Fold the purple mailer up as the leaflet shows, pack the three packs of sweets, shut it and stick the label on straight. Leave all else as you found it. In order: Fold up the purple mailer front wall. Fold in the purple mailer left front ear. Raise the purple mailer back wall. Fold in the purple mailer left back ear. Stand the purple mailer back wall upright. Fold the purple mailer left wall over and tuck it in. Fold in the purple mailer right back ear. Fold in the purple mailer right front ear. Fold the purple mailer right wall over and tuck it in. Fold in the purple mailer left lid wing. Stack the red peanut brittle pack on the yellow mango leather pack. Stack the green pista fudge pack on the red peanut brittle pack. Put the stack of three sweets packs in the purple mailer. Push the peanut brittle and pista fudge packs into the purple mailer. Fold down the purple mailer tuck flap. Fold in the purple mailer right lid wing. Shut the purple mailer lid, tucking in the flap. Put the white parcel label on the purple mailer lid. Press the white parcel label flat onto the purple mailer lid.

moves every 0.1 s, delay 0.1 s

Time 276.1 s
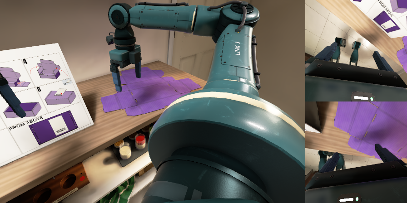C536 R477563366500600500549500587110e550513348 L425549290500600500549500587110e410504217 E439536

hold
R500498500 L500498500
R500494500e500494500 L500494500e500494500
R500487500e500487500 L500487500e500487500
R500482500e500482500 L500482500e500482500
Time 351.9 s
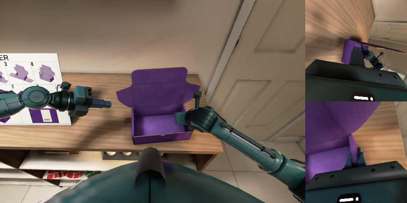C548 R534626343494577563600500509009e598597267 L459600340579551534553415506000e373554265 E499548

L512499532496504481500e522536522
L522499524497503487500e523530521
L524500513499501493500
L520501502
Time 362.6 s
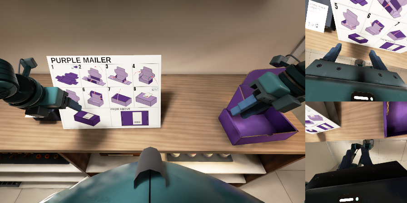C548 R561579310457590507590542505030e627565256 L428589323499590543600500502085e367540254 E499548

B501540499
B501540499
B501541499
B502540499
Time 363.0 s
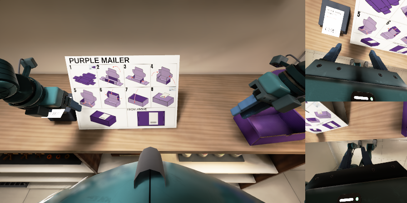C548 R561579310457590507590543505030e625565256 L428589323499590543600500502085e365540255 E499548

B502540499
B501541499
B501541499
B501541499
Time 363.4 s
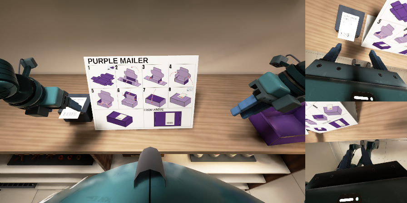C548 R561579310457590507590543505030e625565256 L428589322499590543600500502085e365540254 E499548

B502541499
B502542499
B502542499
B501541499
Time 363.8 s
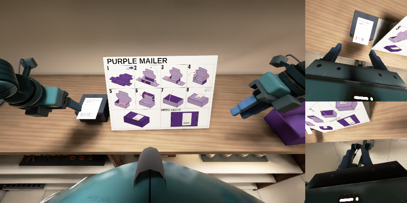C548 R561579310457590507590543505030e627565256 L428589323499590543600500502085e367540254 E499548

B501540499
B501540499
B502541499
B502540499
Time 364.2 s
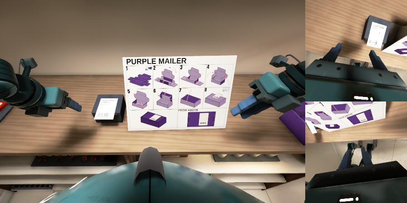C548 R561579310457590507590543505030e625565256 L428589323499590543600500502085e365540255 E499548

B501540499
B501539499
B501539499
B502539499
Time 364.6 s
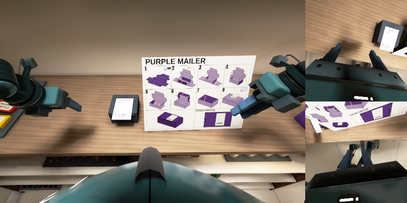C548 R561579310457590507590543505030e627565256 L428589323499590543600500502085e367540254 E499548

B502538499
B501538499
B501537499
B501537499
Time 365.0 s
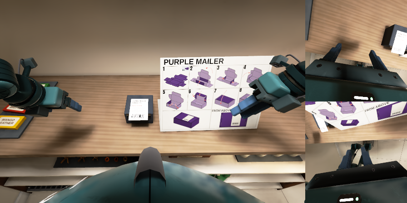C548 R561579310457590507590542505030e625565256 L428589323499590543600500502085e365540254 E499548

B501536499
B501535499
B502535499
B502534500
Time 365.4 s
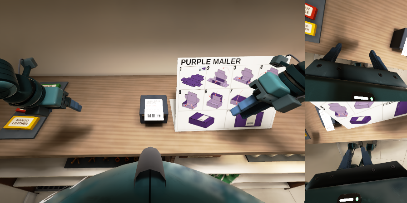C548 R561579310457590507590542505030e627565256 L428589323499590543600500502085e367540254 E499548

B501533500
B501532499
B501532499
B501531499
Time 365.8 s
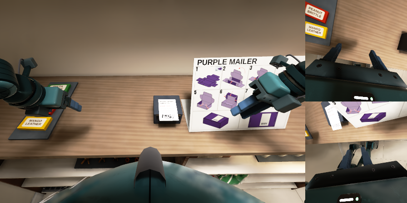C548 R561579310457590507590542505030e627565256 L428589323499590543600500502085e367540254 E499548

B501530499
B501529499
B501529499
B501528499
